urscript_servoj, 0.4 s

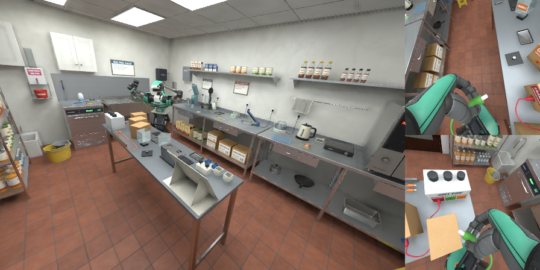R joints 148 46 -109 95 -67 110 -51, 442 -200 1262, 6 42 -90, 16 -90 -41, 15, tips 15 30 124, 23 60 125, 5 60 126, -10 43 56, -22 42 51. L joints 139 47 -97 96 108 -115 132, 440 200 1260, 7 -42 -91, -16 -90 40, 16, tips 17 -30 124, 24 -60 126, 7 -60 125, -11 -43 56, -22 -42 51. Torso joints 274. Base. Camera 2564 1046 1679, -92 -8 -38, -12 99 9
servoj([2.5849, 0.7955, -1.8940, 1.6658, -1.1699, 1.9170, -0.8939]) # right
rq_move(214) # right
set_thumb([0.015, 0.030, 0.124]) # right
set_index([0.023, 0.060, 0.125]) # right
set_middle([0.005, 0.060, 0.126]) # right
set_ring([-0.010, 0.043, 0.056]) # right
set_little([-0.022, 0.042, 0.051]) # right
servoj([2.4343, 0.8244, -1.6989, 1.6827, 1.8829, -2.0065, 2.2953]) # left
rq_move(214) # left
set_thumb([0.017, -0.030, 0.124]) # left
set_index([0.024, -0.060, 0.126]) # left
set_middle([0.007, -0.060, 0.125]) # left
set_ring([-0.011, -0.043, 0.056]) # left
set_little([-0.022, -0.042, 0.051]) # left
set_torso([0.274])
set_base([0.000, 0.000, 0.0000])

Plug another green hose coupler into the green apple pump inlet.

rq_move(254) # right
set_thumb([0.017, 0.057, 0.114]) # right
set_index([0.022, 0.048, 0.121]) # right
set_middle([0.005, 0.045, 0.119]) # right
servoj([2.4346, 0.8251, -1.6988, 1.6827, 1.8831, -2.0071, 2.2943]) # left
rq_move(253) # left
set_thumb([0.020, -0.057, 0.113]) # left
set_index([0.022, -0.047, 0.121]) # left
set_middle([0.005, -0.047, 0.119]) # left
set_base([0.000, 0.000, 0.0003])
